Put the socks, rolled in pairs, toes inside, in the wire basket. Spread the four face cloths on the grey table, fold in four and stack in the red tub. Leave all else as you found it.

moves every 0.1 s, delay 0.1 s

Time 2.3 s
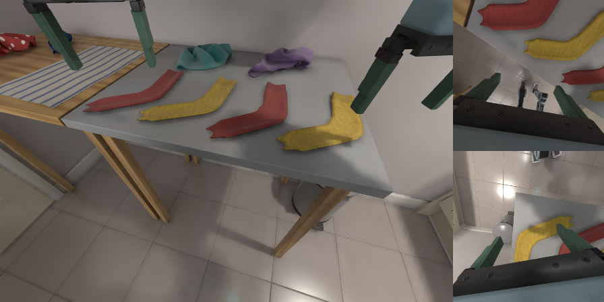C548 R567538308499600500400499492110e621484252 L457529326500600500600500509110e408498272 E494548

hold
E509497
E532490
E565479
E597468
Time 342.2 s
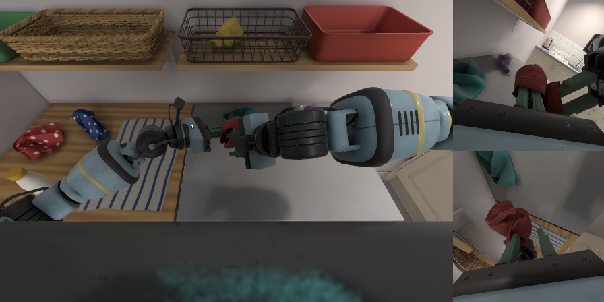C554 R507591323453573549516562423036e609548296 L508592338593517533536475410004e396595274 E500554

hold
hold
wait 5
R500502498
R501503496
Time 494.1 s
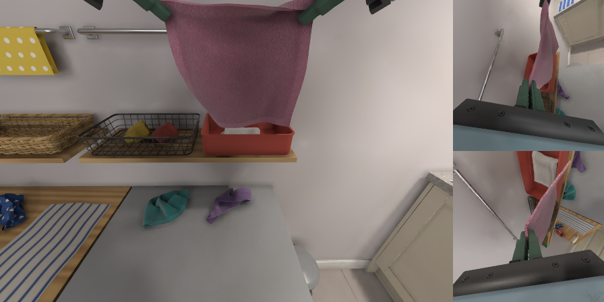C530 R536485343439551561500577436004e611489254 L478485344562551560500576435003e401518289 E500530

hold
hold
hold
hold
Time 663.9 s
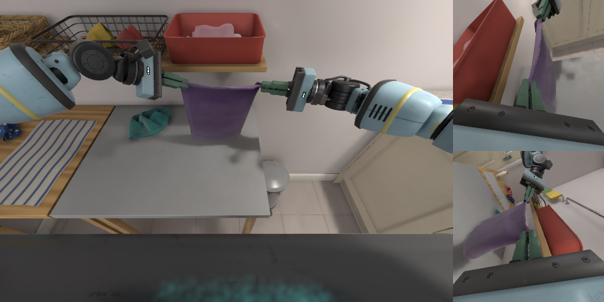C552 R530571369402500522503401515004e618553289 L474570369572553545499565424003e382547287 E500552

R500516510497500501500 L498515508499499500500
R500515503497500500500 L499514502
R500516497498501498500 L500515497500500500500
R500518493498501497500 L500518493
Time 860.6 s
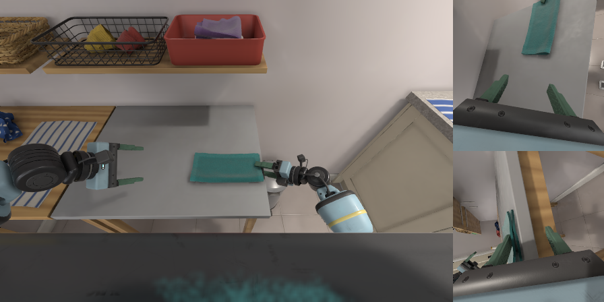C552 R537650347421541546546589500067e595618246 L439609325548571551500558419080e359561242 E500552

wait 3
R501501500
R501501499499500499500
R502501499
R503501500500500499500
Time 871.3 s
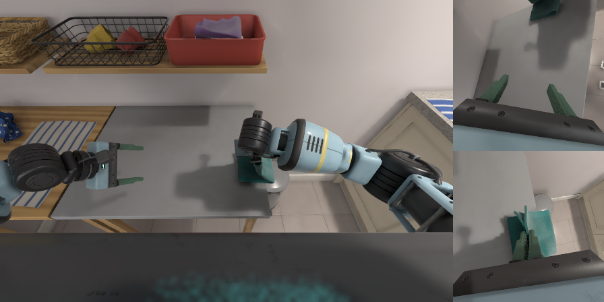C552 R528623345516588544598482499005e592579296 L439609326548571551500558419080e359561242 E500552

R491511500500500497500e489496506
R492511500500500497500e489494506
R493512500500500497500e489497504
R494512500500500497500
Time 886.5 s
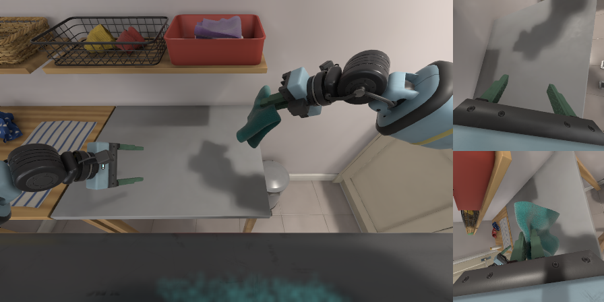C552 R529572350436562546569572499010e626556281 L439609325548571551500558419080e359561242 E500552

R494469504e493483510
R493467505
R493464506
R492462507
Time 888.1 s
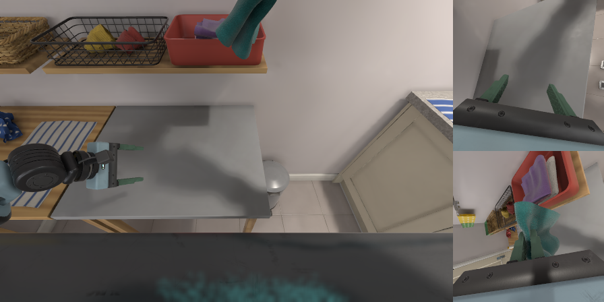C552 R517513361436562546570572499010e602525298 L439609325548571551500558419080e359561242 E500552

R498492502
hold
hold
hold
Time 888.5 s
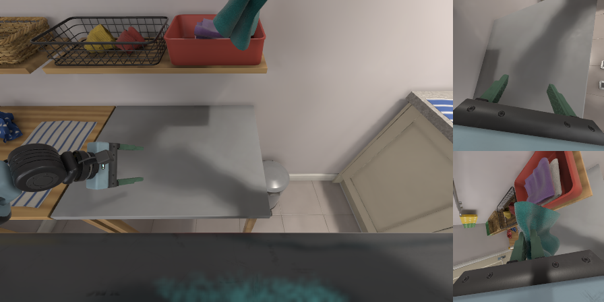C552 R516510361436562546569572499010e600523299 L439609325548571551500558419080e359561242 E500552

hold
E500490
E500466
E500438
E500421
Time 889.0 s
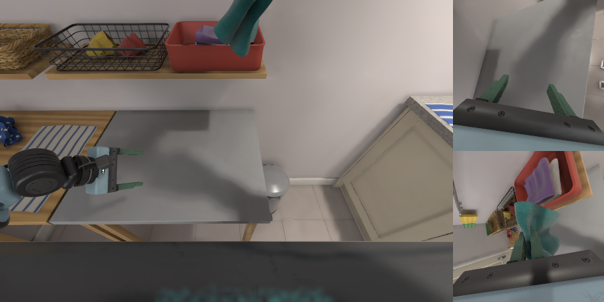C549 R516511361436562546569572499010e600523298 L439610325548571551500558419080e359562241 E500549

E500426
E500450
hold
hold
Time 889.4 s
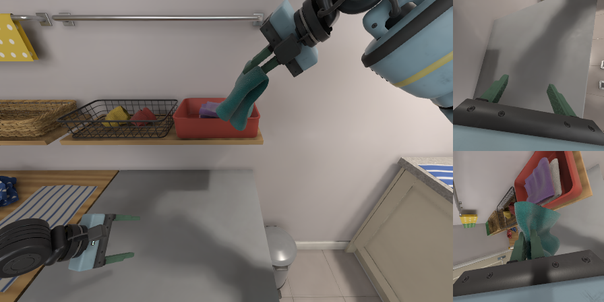C532 R517517357436562546569572499010e600530295 L439617321548571551500558419080e359568238 E500532

hold
hold
hold
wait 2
B502504500
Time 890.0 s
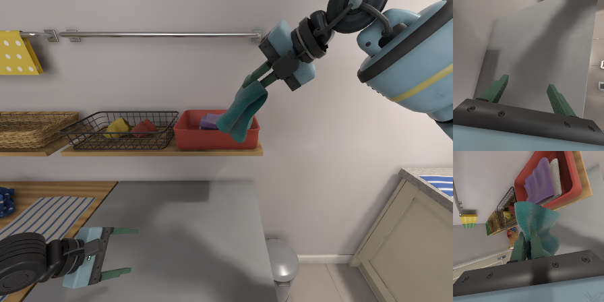C530 R517518357436562546569572499010e600531294 L439617321548571551500558419080e359569238 E500530

B506512500
B510520500
B513526500
B514530500
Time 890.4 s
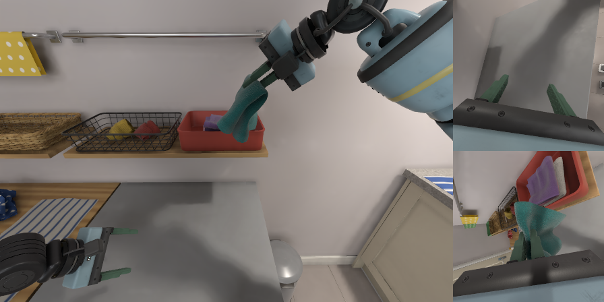C530 R517518357436562546569572499010e601531294 L439617321548571551499559419080e360569237 E500530

B515530500
B514529499
B512525499
B510520500
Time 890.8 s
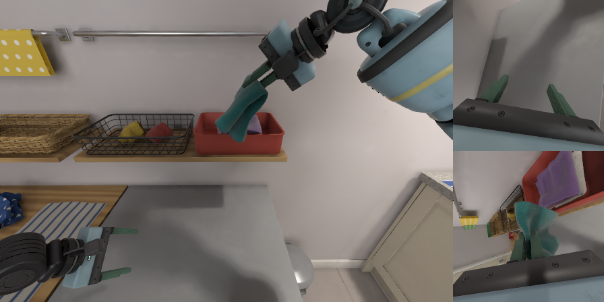C530 R517518357437562546570572499010e602530294 L439617321548571551500558419080e361569237 E500530

B506512500
hold
hold
hold
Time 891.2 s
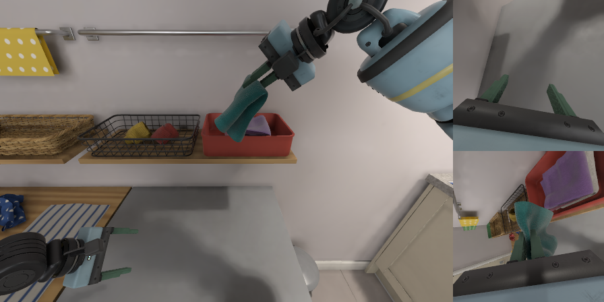C530 R517518357437562546570572499010e600530294 L439617321548571551500558419080e360569238 E500530

hold
hold
hold
hold
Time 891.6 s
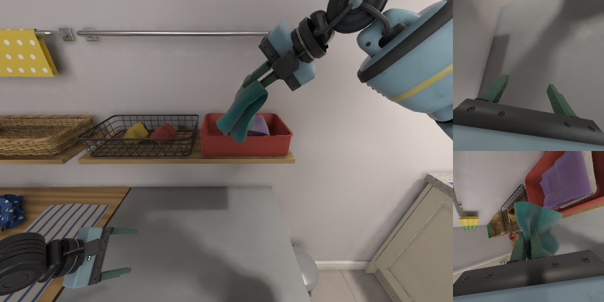C530 R517518357436562546570572499010e600530294 L439617321548571551500558419080e360569238 E500530

hold
hold
hold
hold
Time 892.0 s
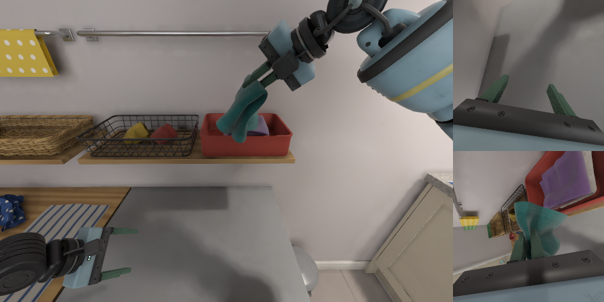C530 R517518357436562546569572499010e600531294 L439617321548571551500558419080e359569238 E500530

hold
hold
hold
hold
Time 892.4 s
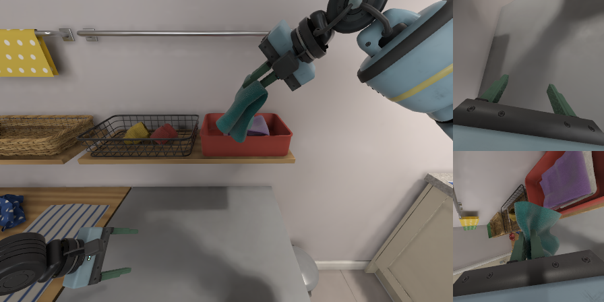C530 R517518357436562546569572499010e600531294 L439617321548571551499558419080e359569238 E500530

hold
hold
hold
hold
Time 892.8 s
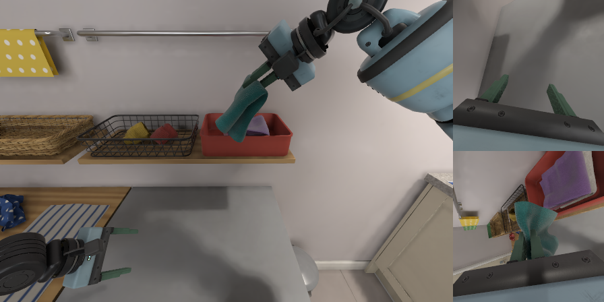C530 R517518357436562546569572499010e600531294 L439617321548571551500558419080e359569238 E500530

hold
hold
hold
hold
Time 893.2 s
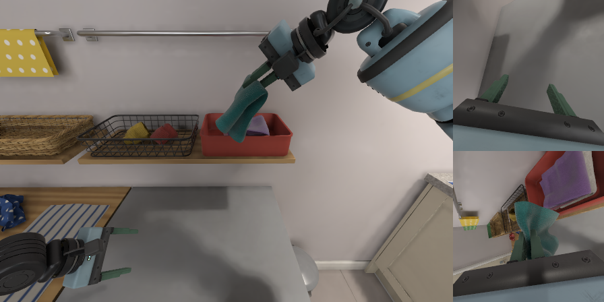C530 R517518357436562546569572499010e600531294 L439617321548571551499558419080e359569238 E500530

hold
hold
hold
hold
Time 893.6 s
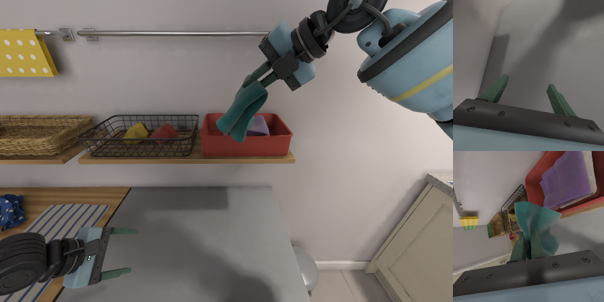C530 R517518357436562546569572499010e600531294 L439617321548571551499558419080e359569238 E500530

hold
hold
hold
R499499502
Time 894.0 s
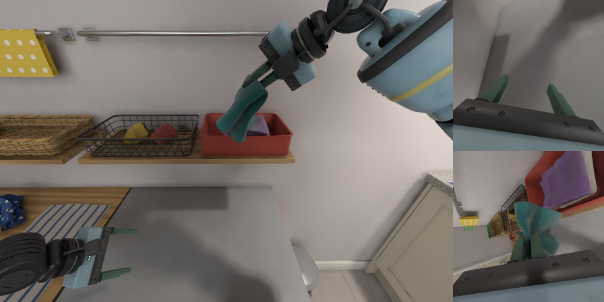C530 R517518357436562546569572499010e600531294 L439617321548571551500558419080e359569238 E500530

R498498506
R497496510500500501500
R497495514
R496495516500500501500
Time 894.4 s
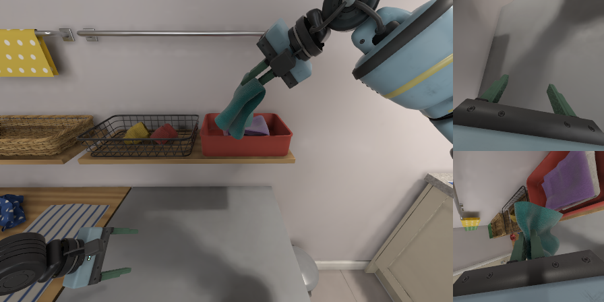C530 R516516360436561546569573499010e598530295 L439617321548571551499558419080e359569238 E500530

R495495518500500502500
R494495520500500502500
R494496520500500502500
R494497519501500502500
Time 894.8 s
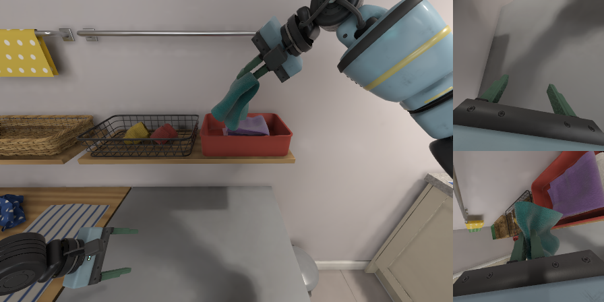C530 R513514369434560545567574499010e591528297 L439617321548571551499558419080e359569238 E500530

R495498518501501502500
R495499518500501502500
R494501519501501503500
R493501520501501504500
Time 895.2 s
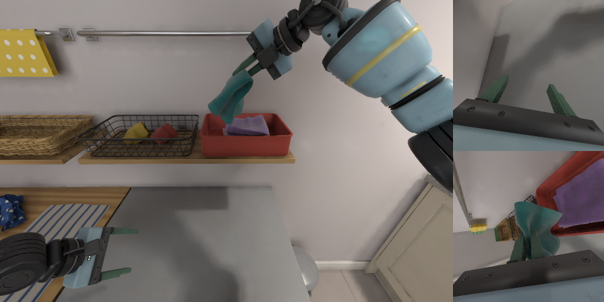C530 R511513377432557546564577499010e584527299 L439617321548571551499558419080e359569238 E500530

R493502520501501504500
R493501519501501504500
R492502517501501503500
R492501515501502504500
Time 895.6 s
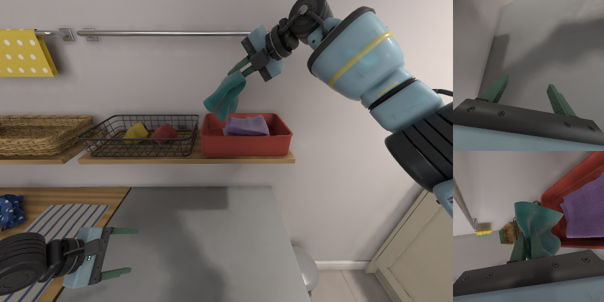C530 R508514385430553548560580500010e576527301 L439617321548571551499558419080e359569238 E500530

R491502514501502504500
R491505513501502504500
R489507512501502504500
R489508511501502505500
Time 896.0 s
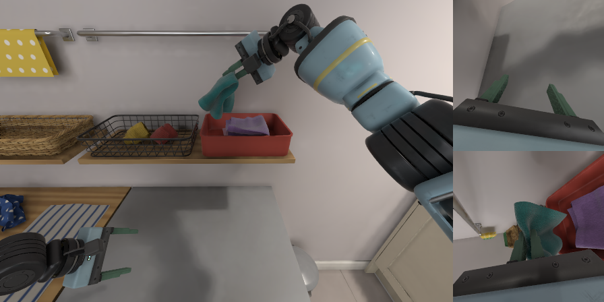C530 R504516392428548550555583499010e569527301 L439617321548571551499558419080e359569238 E500530

R489508510502502505500
R492507507
R495504504501501502500
R497501502500501502500
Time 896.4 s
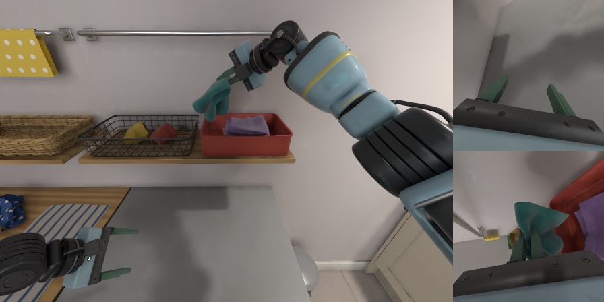C530 R500519395427544553551586500010e566530302 L439617321548571551500558419080e359569238 E500530

hold
R500500500500500501500
hold
hold
